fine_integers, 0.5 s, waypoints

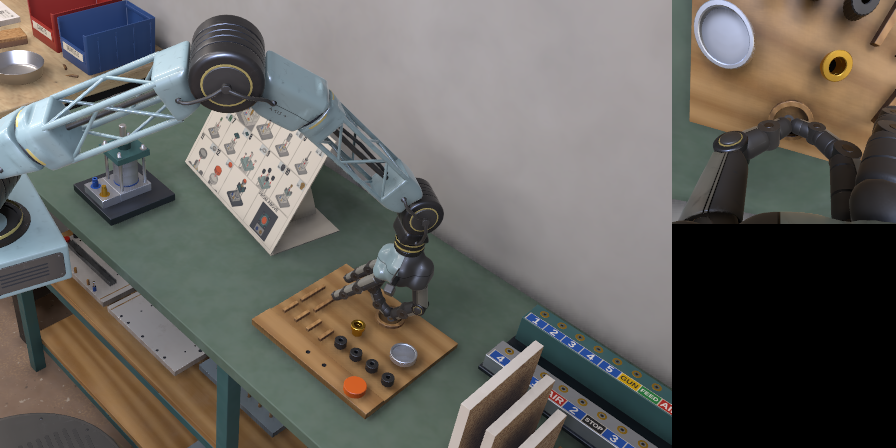R 753 -341 33, 0 0 -100, -50 86 0, 0, tips 0 -2 170, 30 123 159, 0 18 173, -30 125 157. Camera -98 -1224 1187, 48 63 -61, 84 -54 10
75323,-34088,3344,-8204,30300,56,0,0,-194,16986,3034,12277,15880,0,1766,17335,-3034,12462,15683

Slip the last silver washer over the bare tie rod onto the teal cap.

75338,-34059,2895,-8220,30304,62,0,0,-186,16995,3034,12451,15748,0,1336,17144,-3034,12405,15709
